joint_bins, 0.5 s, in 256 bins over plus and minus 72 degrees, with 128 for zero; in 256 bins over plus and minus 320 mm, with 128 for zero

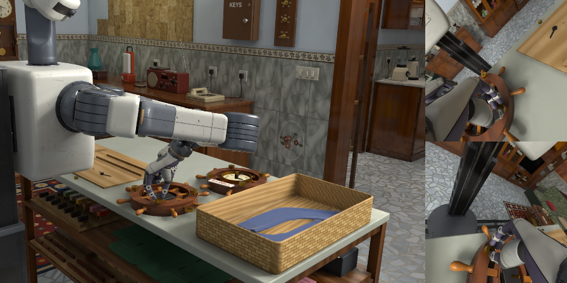R joints 80 37 -101 107 114 -65 -79, 370 -64 66, 1 0 -100, -76 65 0, 7, tips 12 35 125, 23 57 125, 7 57 124, -10 40 67, -22 39 60. L joints 79 9 -95 58 108 -107 -140, 521 66 66, 1 -1 -100, 98 -18 1, 5, tips 16 -35 124, 24 -58 126, 6 -54 123, -10 -40 66, -21 -39 60. Torso joints 711. Base. Camera -483 -1149 599, 69 68 -25, 71 -70 3

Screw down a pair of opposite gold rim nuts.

129 138 125 141 111 152 169 8 128 130 127 128 128 128 128 127 127 128 128 128 128 128 128 131 124 120 135 116 124 99 30 127 128 128 128 128 128 128 126 128 128 128 128 128 128 128 128 128 128 128
